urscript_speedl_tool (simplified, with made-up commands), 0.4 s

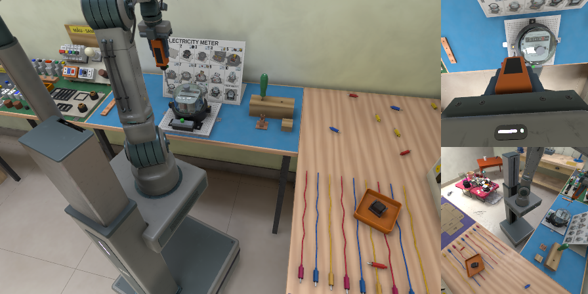R -263 518 1017, 0 100 0, 97 0 -24, 42. Base. Camera 824, -4 72 69, 100 6 0

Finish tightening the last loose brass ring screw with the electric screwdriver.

speedl(in_tool([0.000, 0.204, -0.083, 0.01, -0.01, 0.01]), a=5)
rq_move(181)
set_base([0.000, 0.000, 0.000])
